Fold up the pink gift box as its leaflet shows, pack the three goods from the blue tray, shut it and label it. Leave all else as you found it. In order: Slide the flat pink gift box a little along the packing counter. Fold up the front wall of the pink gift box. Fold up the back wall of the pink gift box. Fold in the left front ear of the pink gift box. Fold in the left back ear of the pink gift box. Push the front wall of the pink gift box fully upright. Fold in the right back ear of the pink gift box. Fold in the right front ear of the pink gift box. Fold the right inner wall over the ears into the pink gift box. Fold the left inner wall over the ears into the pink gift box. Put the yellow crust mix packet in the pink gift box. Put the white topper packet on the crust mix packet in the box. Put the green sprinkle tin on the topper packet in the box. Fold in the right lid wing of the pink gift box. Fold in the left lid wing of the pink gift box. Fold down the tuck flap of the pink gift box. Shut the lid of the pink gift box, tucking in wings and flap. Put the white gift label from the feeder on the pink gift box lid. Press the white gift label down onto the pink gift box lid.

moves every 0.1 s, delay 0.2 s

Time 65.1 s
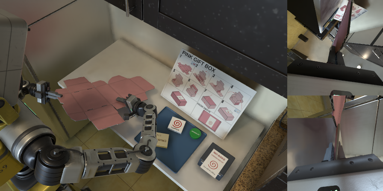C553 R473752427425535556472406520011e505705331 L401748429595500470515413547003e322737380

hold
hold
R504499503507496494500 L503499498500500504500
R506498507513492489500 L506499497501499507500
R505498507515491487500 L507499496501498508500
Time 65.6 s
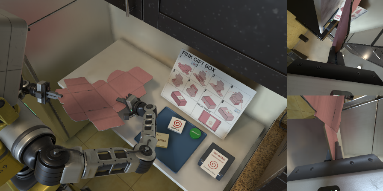C553 R473751428424534556472406519003e505705331 L401749429595501470516413547003e322736380

R505498506516492487500 L507500496500499510500
R504501506516492488500 L508503496499499511500
R504504506516492488500 L508507496499498511500
R504507505517493488500 L509510496498498512500
R504507503517493489500 L509510496497498513500
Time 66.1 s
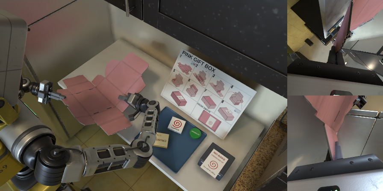C553 R475751431422534553452413486003e502706336 L406749427594518473530417547003e319735379

R503508503517493489500 L510510496496498513500
R502508502517494489500 L510511496496497513500
R500510498517494489500 L509512493495497514500
R497511494518494489500 L507513491494497514500
R496511492518494489500 L507513490493496515500
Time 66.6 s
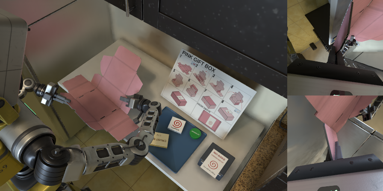C553 R477755433422533553441434454003e498710340 L411755424589539476546429553003e317734381

R496512492517494490500 L507513490492496515500
R496514492516495490500 L508514492490496515500e510506508
R496513492515496490500 L508514495488497515500
R497509492513498491500 L509508500485498516500
R497505494510499492500 L510503505482499517500
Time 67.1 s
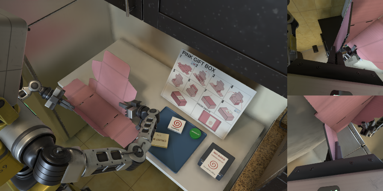C553 R475762428422530555437465431003e496716336 L415763420577558474558453566003e319735384

R498503495509500492500 L511501507481500517500
R498503495509500492500 L512501508482500516531
R498503496 L516500511490499510500
R498502499502499499500 L520500514499499503500
L519501516506500498500
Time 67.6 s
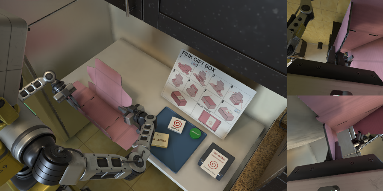C553 R474765425427531560434488426003e496719329 L421764423558567454566494575021e332739403

R498501499500499500500 L517503516510499495500
R497501499 L515507515511499494500
L513510513510499495500
L508508509507499497500
L500501503503500497500
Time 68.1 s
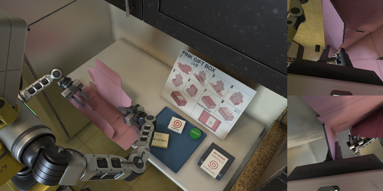C553 R474765425427531561434489426003e495719328 L429766431561570463565482574034e339740408

L483489497502500493500
L465480494503501489500
L455480491504502487500e456490471
L452486490505503486512e458487465
L451492490505503486500e461484462
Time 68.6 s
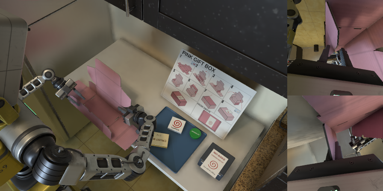C553 R473765425427531561434489426003e495719328 L421762431569564467562470572034e331739404

L452497489504503487500e468483462
L456507489501504491500e478486470
L462516491498504494500
L476522496497503496500
L490525502497502497500
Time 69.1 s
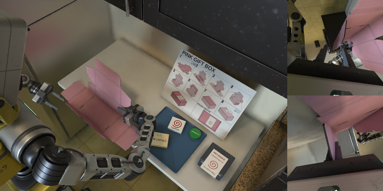C553 R473765425426531560434488425003e495719328 L395761425580550466558453566046e313731384

L502527508498502498500
L509526510498501499500
L507517507
L502506502500500500500
hold
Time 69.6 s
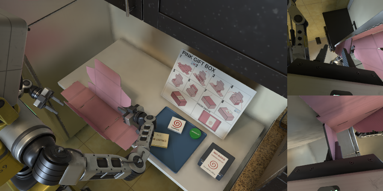C553 R473765425426531560434488426003e495719328 L393774427581544461558453567046e316733386

hold
L513492508
L525485514
L530486509
L531489500
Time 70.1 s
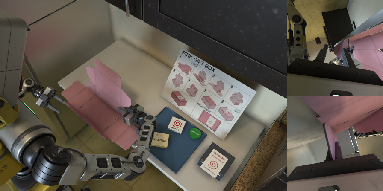C553 R473765425426531560434488425003e495719328 L397773430581544461558453567046e317734388

L533491490
L534494483
L533497479
L528499478500500500463
L515501483
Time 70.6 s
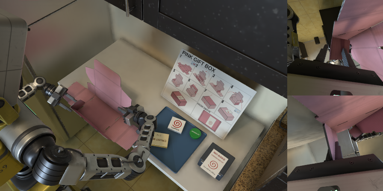C553 R473765425426531559435488425003e495719329 L415768426581544461558453567046e325738392

L501503490
L496503494
L496503495
L498502497500500499497
L499501500500500499537
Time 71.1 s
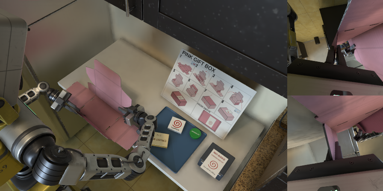C553 R474765425426531560435489425003e495719328 L419769419580545461558454567009e327739388

L501498506
L500495514
L486495525
L473496532500500501500
L479495535497498504500e497496522
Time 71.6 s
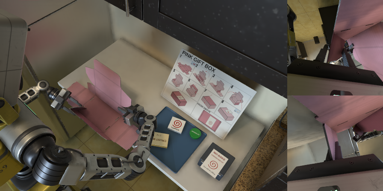C553 R474765425426531560435488425003e495719329 L419768422581544461557453567046e327739389

L492494537493496509500e506498528
L505493544489493514500
L513492551485490517500
L516491555484489519500
L516491555485489519500
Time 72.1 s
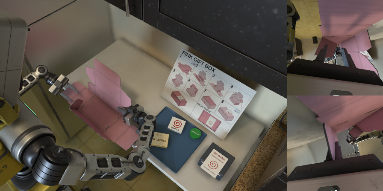C553 R473765425426531560435488425003e495719328 L413764445577551461558472577046e328737405

L518493553486490518500
L520496549488492515500
L522500539494495509500
L524505525498498502500
L524510506499499497500
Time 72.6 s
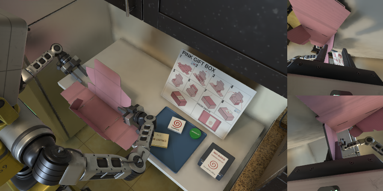C553 R473765425426531560435488425003e495719328 L421761471566562458547509588046e347728433

L522512492499499495500
L513508492
hold
L501500500500500500500
L500500500
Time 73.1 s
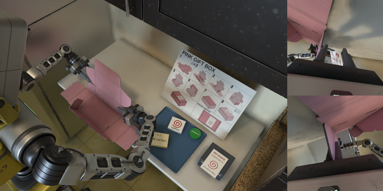C553 R473765425426531560435488425003e495719328 L432765475568560458545512589046e359726437

L499500497499500499500
L493499486498499496500
L488498474497498493500
L492499468495498490500
L501500467494498489500
L512501468494497488500
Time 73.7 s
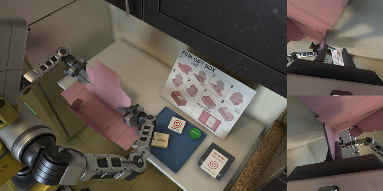C553 R473765425426531560435488425003e495719328 L429765469572555457544511589046e353730431

L520502470494497488500
L525503473494498489500
L526503477495498491464
L518501490497498494500
L509501501499500498500
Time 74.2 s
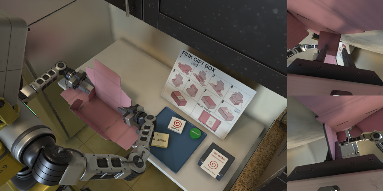C553 R474765425426531560435488425003e495719329 L437765453584532456543512590046e352739417

L506501505500501500497
L505501505
L504501504
L502500502501499501535
L497500497501499502500
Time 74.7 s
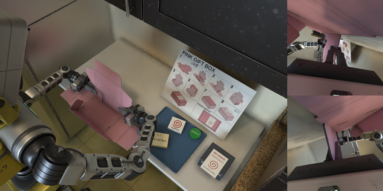C553 R474765424426531560435488425003e496719328 L442766452586527456543512590011e356739417

L488499494502500504500
L473495501506502505500
L463491509510505505500
L468491508519510509500
L479493503527515513500
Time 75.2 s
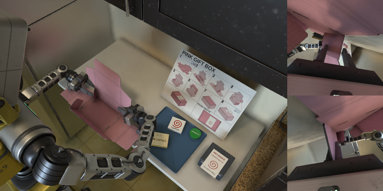C553 R474765425426531560435488425003e495719328 L436765451583533456543510590046e351739416

L484494500531517515500
L484493499531517515500
L484492499531517515500
L484492499531517515500
L484493498531517515500
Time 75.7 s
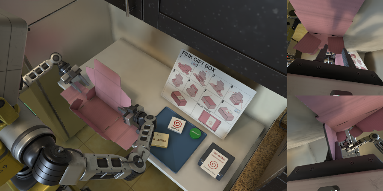C553 R473765425426531560435488425003e495719329 L423761453559571463567482572046e339732424

L484493498530517515500
L486493498530517515500
L488494496531517515500
L490494494531518514500
L492494493530519512500
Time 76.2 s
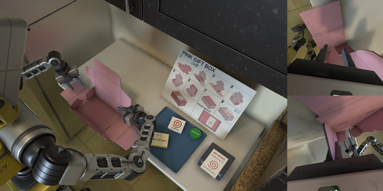C553 R473765425426531560435488425003e495719328 L415757452527596500591475532046e334725432

L496495488526523505500
L501496483523529500500
L506498479521532498500
L509499478521532497500
R499500499502500498500 L510501479521532497500
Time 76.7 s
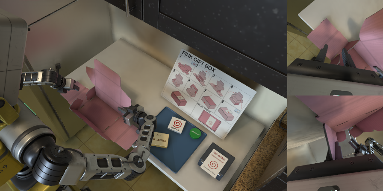C553 R473765425426531560435488425003e495719328 L412754446523588542597485479046e330720434

R498500498505500496500 L511505482520529497500
R498501497506500495500 L511514489518517494500
R498500498505500495500 L511523496516504490500
R499500499 L511530502514496488500e503523477
R500501499501500499500 L510531505512494488500e508522478
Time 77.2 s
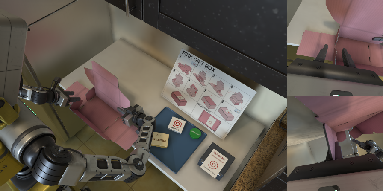C553 R473765424428531562434495425003e495720326 L417756436553566553572499430046e320718431

R500501500 L506520504508496492500
hold
hold
hold
hold
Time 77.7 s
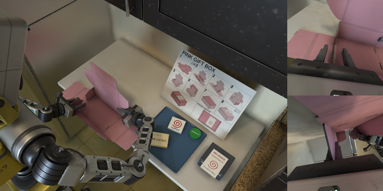C553 R473765424428531562434498425003e495720325 L421768437558547567575500434046e322726421

hold
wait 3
L505497506499500501500
L509494511
L511495512498500502500
L511497512498500502500
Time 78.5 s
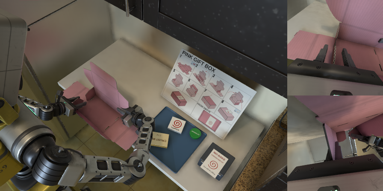C553 R473765424428531562434498425003e495720325 L422767439558547566575500434046e323726422

L511498512498500501500
L510499511498500501500
L506500507499500501500
L502500503
hold
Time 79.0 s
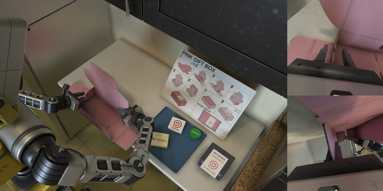C553 R473765424428531563434498425003e495720325 L428766444557551565575500434046e327726426

L500500501500499500468
hold
hold
hold
L501501500500500500486
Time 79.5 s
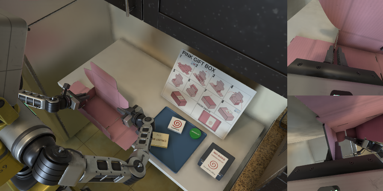C553 R473765424429531563434499425003e495720325 L428766445556552564575500434014e328726426

hold
hold
hold
R498499500500499500540
R500497498500499500540
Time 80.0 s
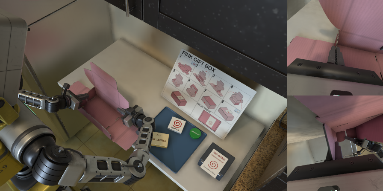C553 R473765424429531563434499425003e495720325 L428766445557551564575499434003e327726426

R510494491500500500529
R522491482499501500500 L500501500
R528491476495503497500
R531492474491507492500
R531495474487511488500e521470465
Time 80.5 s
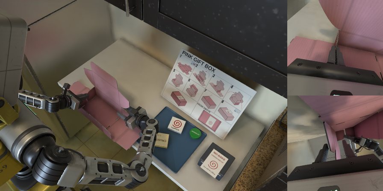C553 R477763420429531563434498425046e498719321 L428766445557552564575500434002e328726426

R529498477485513487500e519466470
R526499487488511489500
R523500499492508493500
R519503511495504497500
R514505519499501499500
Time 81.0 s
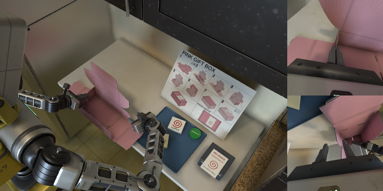C553 R494760408452559564420499441046e507704306 L428766445557551564575500434002e328726426

R502509522502500501500
R489510519505500503500
R478508504507501505500
R472504490508502505500
R469502491510502506500
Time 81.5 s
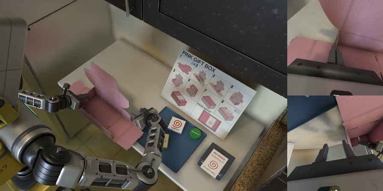C553 R495764417452557567418498443046e506707314 L428766445557552564575500434002e328726426

R468502500511501507500
R467503510511501507500
R469503517511501507500e482523507
R472503522510501507500
R476502522508501506463
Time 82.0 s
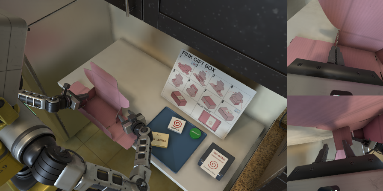C553 R478765416448536577417499445046e499718307 L428766445556552564575500434002e328726426

R488501516505501503500
R500500508
R497500506
R500500506
R500500504
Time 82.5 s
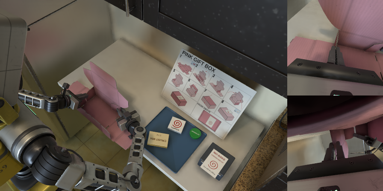C553 R473766424448525582416499446010e491726313 L427766445557552564575500434003e327725426

R498500502500500500536
R495499496498500499500
R496499487496499498500
R507497469496498497500
R516495453495495495500
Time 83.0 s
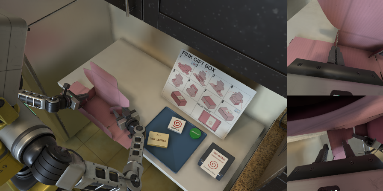C553 R472766424447527581416499445046e492725313 L428766445556552564576500434002e328726426

R516494445491489490500
R510495445487484486500
R503496448486484487500
R496498452488487489500
R484502455494492494500e504476474
